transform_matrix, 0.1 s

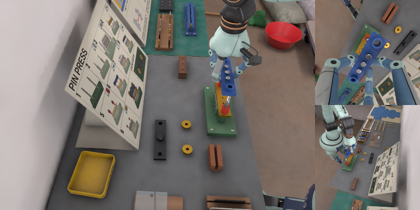R 391 -134 193, -4 -1 -100, 94 35 -4, 32, tips 0 -33 147, 14 14 144, -14 14 143. Base. Camera 356 408 689, 25 -58 -78, -92 -39 0
matrix: -0.352 0.935 -0.041 0.391 0.936 0.352 -0.014 -0.134 0.002 -0.043 -0.999 0.193; gripper: 0.032; thumb: 0.000 -0.033 0.147; index: 0.014 0.014 0.144; middle: -0.014 0.014 0.143
base: 0.000 0.000 0.000

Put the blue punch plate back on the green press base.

matrix: -0.352 0.935 -0.046 0.384 0.936 0.351 -0.020 -0.150 -0.002 -0.050 -0.999 0.203; gripper: 0.017; thumb: 0.000 -0.013 0.140; index: 0.007 0.004 0.139; middle: -0.008 0.005 0.139
